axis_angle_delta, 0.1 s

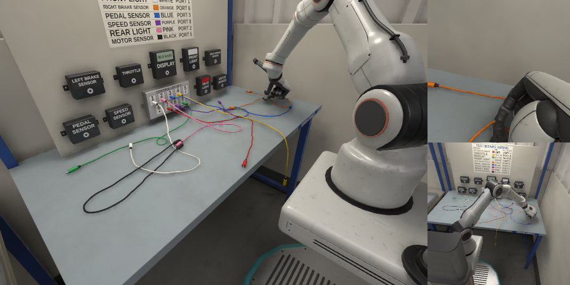R 605 -563 9, 36 -8 -93, -21 -98 0, 0, tips 25 58 154, 27 73 156, 9 64 89, -14 61 80, -31 59 72. Base. Camera 85 503 422, 57 -64 -52, -76 -65 -2

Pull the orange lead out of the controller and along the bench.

position: 0.0 -0.6 0.0; rotation: -0.66 -0.67 -0.34 0.1; thumb: 0.3 1.9 -1.1; index: 0.4 -1.7 -1.0; middle: 0.0 0.0 0.1; ring: 0.0 0.0 0.0; little: 0.1 0.0 0.0
base: 0.0 0.0 0.0
